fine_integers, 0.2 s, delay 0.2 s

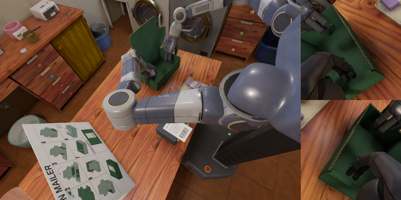R 513 -116 881, 0 -20 -98, -2 98 -20, 49, tips 15 15 124, 24 79 125, 6 79 125, -10 39 64, -22 39 57. L 509 115 880, 1 18 -98, -2 98 18, 41, tips 15 -19 124, 24 -74 125, 7 -74 125, -10 -40 63, -22 -40 58. Base. Camera 121 453 1550, 39 -31 -87, -75 -65 -10
51318,-11608,88091,-364,31249,-3110,4925,1505,1485,12435,2373,7905,12516,612,7915,12537,-985,3935,6430,-2190,3919,5743,50888,11459,88020,-368,31181,2885,4078,1515,-1857,12443,2374,-7441,12536,664,-7430,12526,-965,-3992,6330,-2168,-3977,5817,0,0,0

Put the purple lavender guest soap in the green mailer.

49085,-11246,93690,1237,31340,-1569,9507,1501,-791,12455,2389,10179,12499,612,10215,12537,-985,4043,6577,-2090,3919,5943,51367,14214,94805,-679,31235,-11,4056,1530,-1865,12446,2375,-7439,12526,673,-7414,12533,-964,-3988,6600,-2168,-3977,5917,4,0,0
